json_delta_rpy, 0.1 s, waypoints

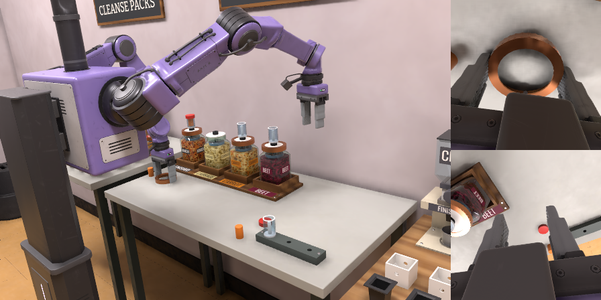R 616 -360 262, 0 0 -100, -28 -96 0, 51. L 448 244 5, 0 0 -100, 0 -100 0, 87. Base. Camera -442 -1056 593, 66 69 -30, 70 -71 -9

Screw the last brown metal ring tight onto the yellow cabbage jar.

{"right": {"position": {"x": 0.1, "y": 0.1, "z": 0.3}, "rotation": {"roll": 0.1, "pitch": -0.3, "yaw": -0.1}}, "left": {"position": {"x": 14.4, "y": -9.9, "z": 86.8}, "rotation": {"roll": 0.0, "pitch": -0.2, "yaw": 9.8}, "grip": 0.87}}
